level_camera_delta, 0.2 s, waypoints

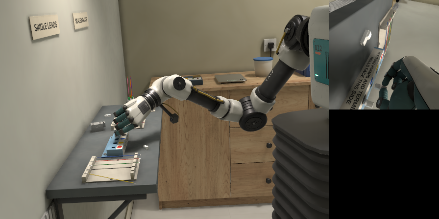R -183 368 1054, -87 50 1, -3 -3 -100, 0, tips 18 36 106, 19 56 108, 6 44 67, -10 42 59, -21 41 54. Base. Camera 1267, -2 28 96, 100 7 0

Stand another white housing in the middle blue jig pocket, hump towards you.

R500503501498501497500t500502499i500498499m500500500r500500499l500500500 B500500500
